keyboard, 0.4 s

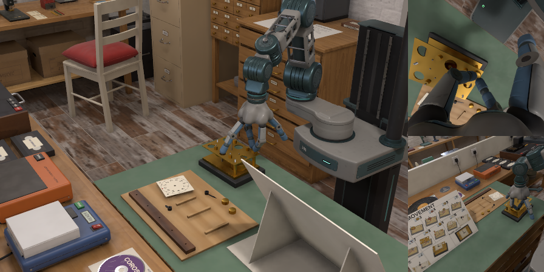R 155 797 1430, 0 100 0, 38 0 -93, 2, tips 0 -10 157, 111 0 148, 0 11 157, -110 0 149. Base. Camera 1725, 0 47 88, 100 1 0

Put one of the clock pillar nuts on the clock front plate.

> e48 x2
